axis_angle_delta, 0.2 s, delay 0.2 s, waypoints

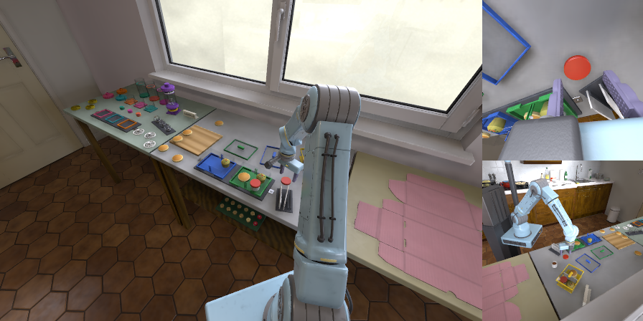R 544 -206 845, 1 1 -100, -90 -43 -1, 56. Base. Head -18 42. Camera 19 159 1462, 71 -23 -67, -31 -95 0

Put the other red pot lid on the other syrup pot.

position: 0.1 0.1 -0.4; rotation: 0.08 0.34 -0.94 0.4; gripper: 5.5
base: 0.1 0.0 0.0
head: -0.5 0.0
